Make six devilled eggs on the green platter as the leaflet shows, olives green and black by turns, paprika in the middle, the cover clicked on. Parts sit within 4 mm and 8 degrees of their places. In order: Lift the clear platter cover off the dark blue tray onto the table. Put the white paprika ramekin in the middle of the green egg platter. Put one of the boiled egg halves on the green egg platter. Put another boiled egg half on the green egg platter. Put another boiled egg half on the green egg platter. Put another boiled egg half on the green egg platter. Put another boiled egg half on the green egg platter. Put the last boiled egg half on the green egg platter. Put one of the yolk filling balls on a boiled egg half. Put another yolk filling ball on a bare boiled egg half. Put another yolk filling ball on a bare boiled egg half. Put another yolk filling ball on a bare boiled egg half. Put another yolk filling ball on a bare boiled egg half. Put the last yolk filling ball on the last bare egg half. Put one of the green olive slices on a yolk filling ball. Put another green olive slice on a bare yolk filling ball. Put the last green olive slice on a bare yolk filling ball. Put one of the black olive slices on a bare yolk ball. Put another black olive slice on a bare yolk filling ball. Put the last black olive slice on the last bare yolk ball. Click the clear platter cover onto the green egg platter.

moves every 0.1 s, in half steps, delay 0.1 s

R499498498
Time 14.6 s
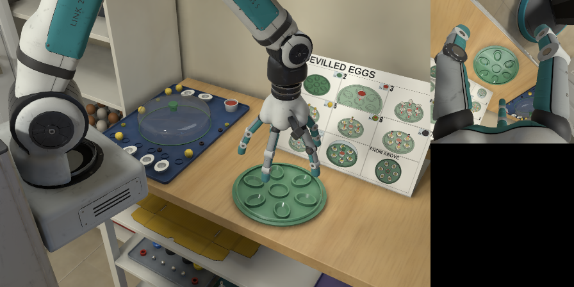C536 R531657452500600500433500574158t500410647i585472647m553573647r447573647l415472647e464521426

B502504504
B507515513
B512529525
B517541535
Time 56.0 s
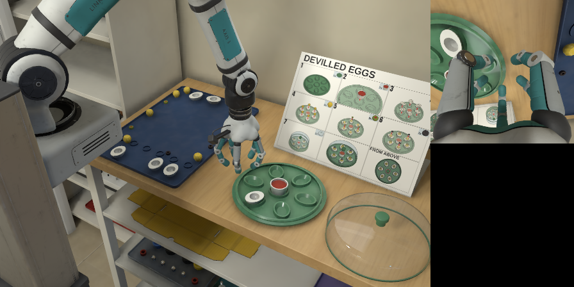C536 R510701507500600499523501597060t500462647i537488647m522531647r477531647l464488647e470547483

R466498600502514499500
R466498600500512500500
R465498599501512502500
R468498599503514500500
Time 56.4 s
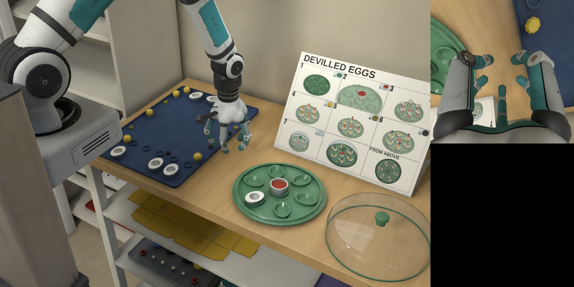C536 R502701529500600499533501594060t500462647i537488647m522531647r477531647l463488647e464549495

R468498599503514500500
R468498599501512502500
R468498599501512502500
R468498599500514500500
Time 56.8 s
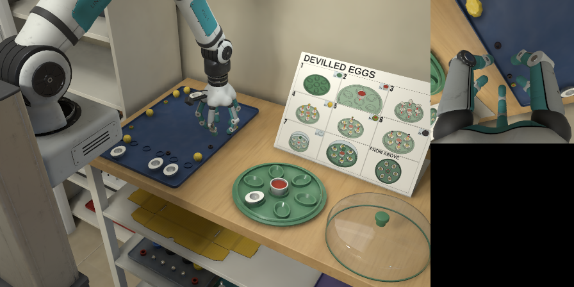C536 R496701551500600499543501591060t500462647i537488647m522531647r477531647l463488647e458554506

R466498598502514499500
R468498596503514500500
R469498598501514502500
R468498599501512502500
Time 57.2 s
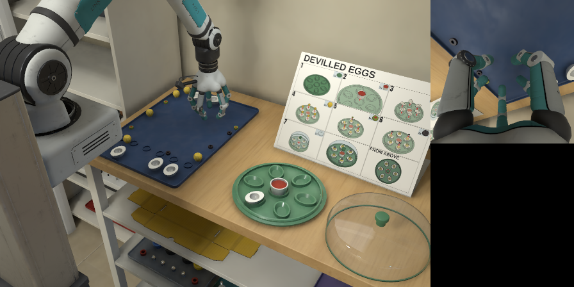C536 R489701574500600500552500585060t500462647i537488647m522531647r477531647l463488647e452561516

R468498599502512499500
R469498598502512499500
R469498598503512500500
R469500598503510500500
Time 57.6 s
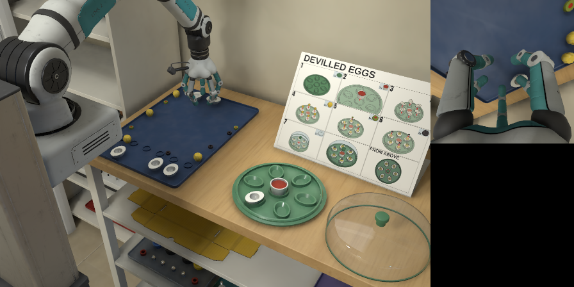C536 R483701593500600499559501581060t500462647i537488647m522531647r477531647l463488647e446572525

R470502592500506500500
R476506574
R483510552503502500500
R492506525
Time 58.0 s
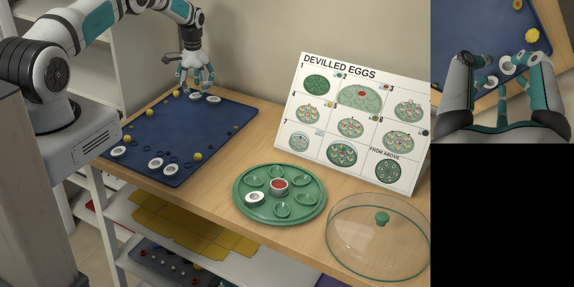C536 R476702615500600499563501577061t500462647i537488647m522531647r477531647l463488647e442590531

hold
R500496497
hold
R500502497
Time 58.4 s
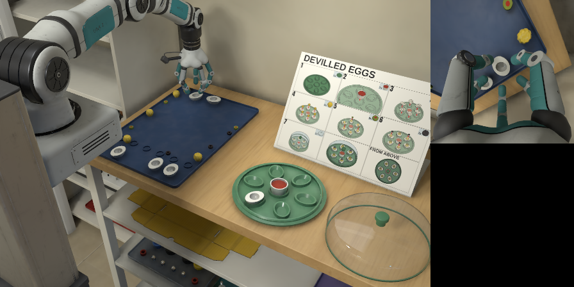C536 R475703617500600500564500577061t500462647i537488647m522531647r477531647l463488647e441595532

R502518496500496500500
R503536495500494500500
R505538496
R502530496
